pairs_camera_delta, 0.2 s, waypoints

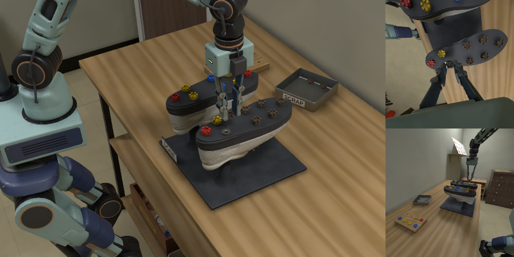R 90 -47 1341, 5 77 63, 89 -32 33, 22. Base. Camera 1044, -6 -79 -62

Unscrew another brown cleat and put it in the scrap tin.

position x=+53 y=-65 z=+58 rotation rx=+4.9 ry=+8.5 rz=+8.9 grip=-22 | base forward=+0 left=+0 turn_left=+0.0
